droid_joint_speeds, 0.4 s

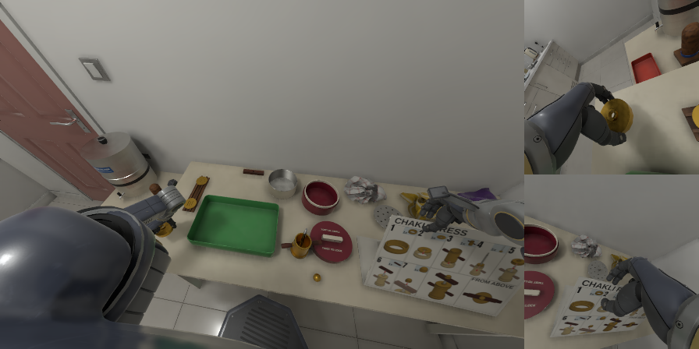R joints 75 68 -75 113 49 -84 41, 472 -323 314, 0 0 -100, 98 -21 0, 36, tips 15 21 124, 24 72 125, 6 72 125, -10 40 66, -21 39 59. L joints 99 64 -120 97 30 -92 136, 252 513 83, 0 0 -100, 48 -88 0, 67, tips 15 -4 125, 24 -86 126, 6 -86 125, -10 -40 61, -21 -40 55. Torso joints 702. Base. Head 20 49. Camera 105 28 761, 62 23 -75, 35 -94 0

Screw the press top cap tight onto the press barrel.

[0.00, 0.00, 0.00, 0.00, 0.00, 0.00, 0.00, 0.63, 0.000, 0.000, 0.000, 0.000, 0.000, 0.000, 0.000, 0.000, 0.000, 0.000, 0.000, 0.000, 0.000, 0.000, 0.000, -0.36, 0.11, 0.01, 0.55, -0.07, -0.22, -0.13, 0.46, 0.000, 0.000, 0.000, 0.000, 0.000, 0.000, 0.000, 0.000, 0.000, 0.000, -0.002, -0.006, 0.000, -0.002, -0.002, 0.000, 0.000, 0.000, 0.000, 0.00, 0.00]
